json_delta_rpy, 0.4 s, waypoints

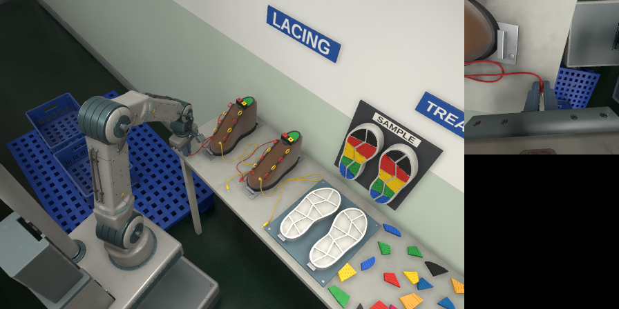R 438 71 13, 0 0 -100, -100 -5 0, 7. Camera -97 -545 1034, 49 36 -79, 59 -80 0

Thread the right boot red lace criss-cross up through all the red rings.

{"arm": {"position": {"x": -0.1, "y": 0.5, "z": 3.9}, "rotation": {"roll": 0.0, "pitch": 0.0, "yaw": 7.0}, "grip": 0.00}}
